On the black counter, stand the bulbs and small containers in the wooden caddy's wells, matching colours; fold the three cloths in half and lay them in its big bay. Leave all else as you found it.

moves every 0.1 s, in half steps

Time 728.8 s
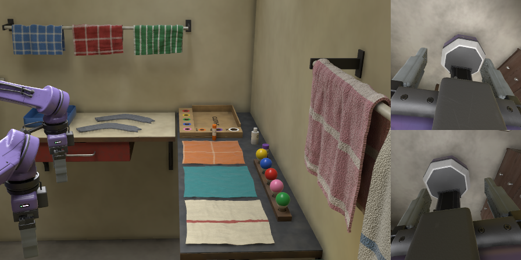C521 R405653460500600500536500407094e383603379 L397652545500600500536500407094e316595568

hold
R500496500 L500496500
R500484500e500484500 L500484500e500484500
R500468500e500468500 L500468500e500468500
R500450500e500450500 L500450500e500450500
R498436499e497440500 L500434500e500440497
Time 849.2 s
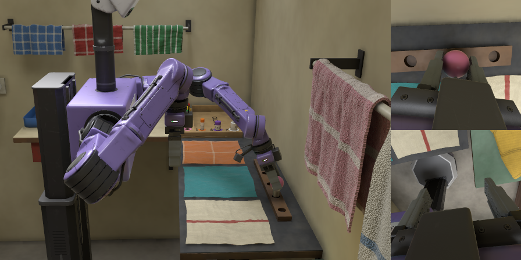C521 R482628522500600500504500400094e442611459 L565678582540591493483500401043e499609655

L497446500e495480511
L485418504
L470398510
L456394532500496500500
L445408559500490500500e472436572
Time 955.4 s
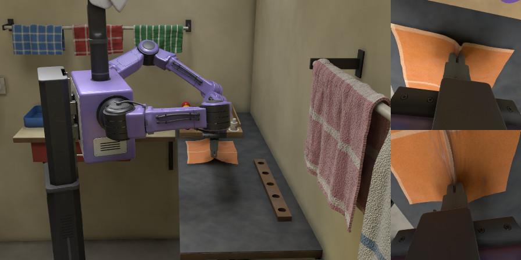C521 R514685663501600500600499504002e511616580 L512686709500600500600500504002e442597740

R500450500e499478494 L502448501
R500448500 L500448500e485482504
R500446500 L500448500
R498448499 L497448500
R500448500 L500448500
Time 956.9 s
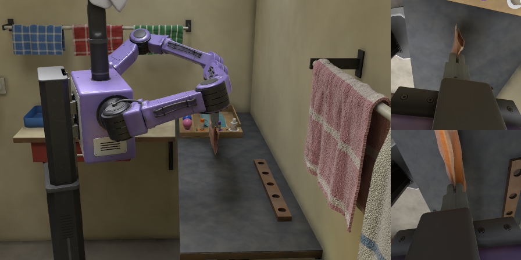C521 R514655663501600500600499504002e508600579 L512655709500600500600500504002e435584738

R500448500 L500448500
R500448500 L500448500
R500448500 L500448500
R500448500 L500448500
R501452498 L500452500
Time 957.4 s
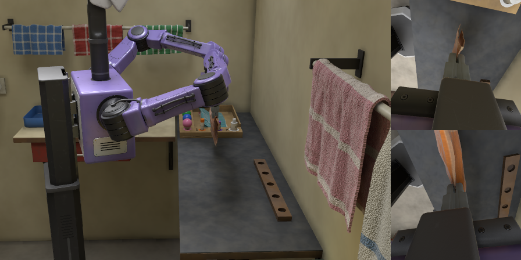C521 R514645663501600500600499504002e506595579 L512645709500600500600500504002e434581737

R498458499 L500458500
R498468499 L500466500
R500476500 L500476500
R500484500
L499492502
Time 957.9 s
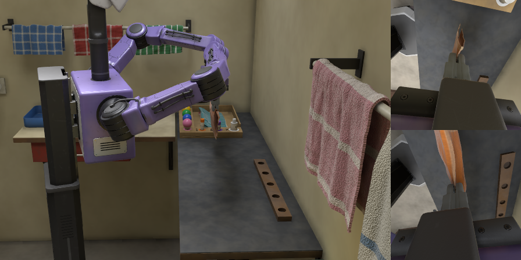C521 R514638663500600500600500504002e505591580 L512638709500600500600500504002e433578735

hold
hold
L500500500
hold
hold
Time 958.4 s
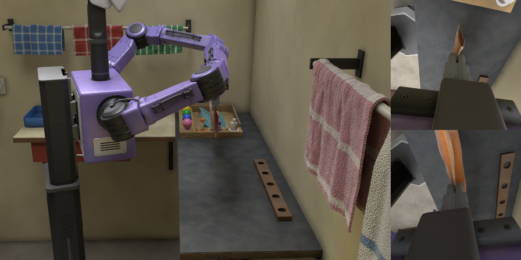C521 R514638663501600500600499504002e505591580 L512638709500600500600500504002e433578735

hold
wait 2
B504500506
B511500520
L500500503 B521501538
L502504507 B530501554
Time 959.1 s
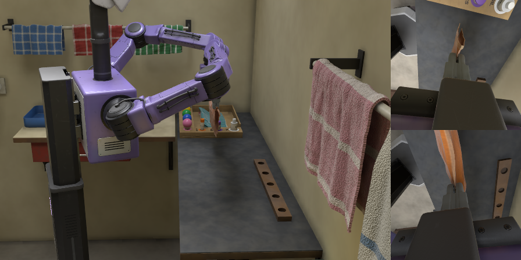C521 R515638669501600501600499509002e511591586 L511638715500600500600500509002e431578738

R503504510 Le498508506 B538502565
R502502507499498502500 L500504507 B542503572
B544503576
B542503572
B539502565
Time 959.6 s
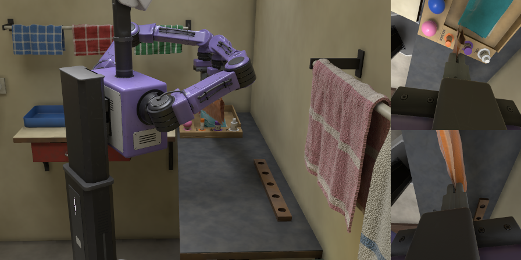C521 R520638706500600500594500533002e534591623 L504638749500600500594500533002e420579752

B532502556
R498498496 B525501542
B515501527
R498498493 L499496494
R500498493 L502496494
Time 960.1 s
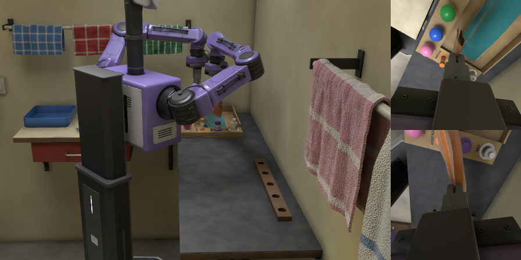C521 R518638725500600500589500545002e543591645 L497639767500600499589500545002e413579758

hold
R501498496500502500500
hold
hold
R500500500
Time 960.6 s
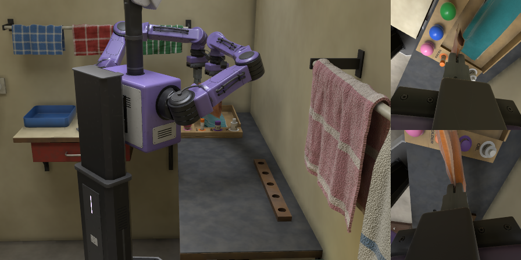C521 R518638724500600500590500544002e543591644 L497638766500600500589500545002e414579757

hold
hold
hold
hold
hold
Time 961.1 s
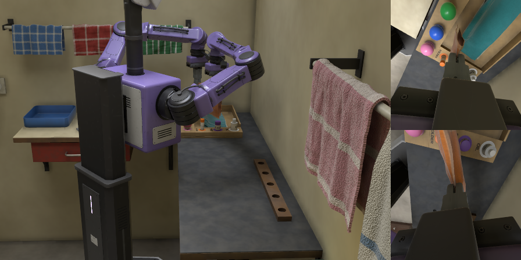C521 R518638724500600500590500544002e543591645 L497638766500600500589500545002e414579757

hold
hold
hold
L500500500
hold
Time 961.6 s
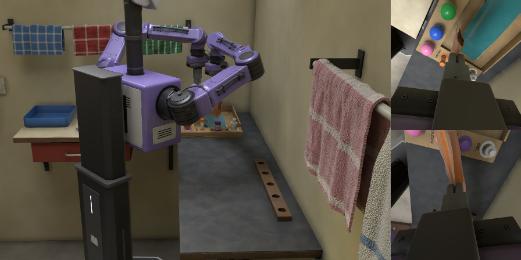C521 R518638724500600500590500544002e543591645 L497638766500600500589500545002e414579757

R500500500 L502500501
R502500504501502498500 L505500506501502498500
R505500511504504498500 L511500513504504498500
R509500519505506496500 L518500523507506498500
R511500525508508496500 L524500532508508496500
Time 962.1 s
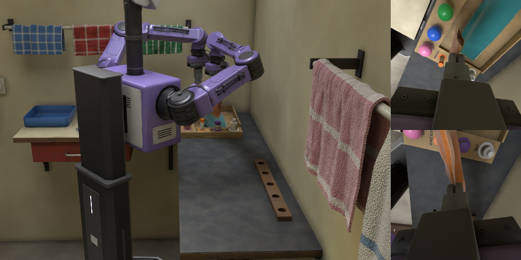C521 R518638725501600501590499543002e543591645 L498638767501600501590499543002e415579757

R514500532509510494500 L530500540511512495500
R514500538512512494500 L536500546512512494500
R516500542513514492500 L538500550513514492500e524518505
R516500542514514491500 L537500552514514491500e522520507
R516500542514514491500 L538500550514514491500e521522508
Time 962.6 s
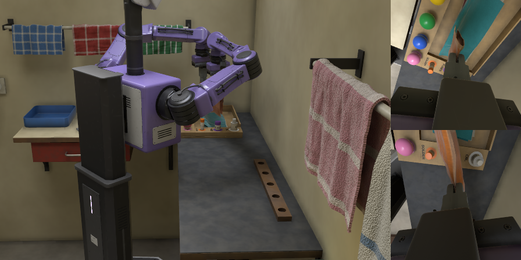C521 R521638732505600508593492535002e541591648 L505638776505600508593492535002e419582758

R516500542512514491500 L538500550513514489500
R516500542512514491500e489508522 L541500550513514489500
R518500543512512491500 L541500550512514491500
R515502543513512489500 L541500550513512489500
R518500543513512489500 L538500550513512489500
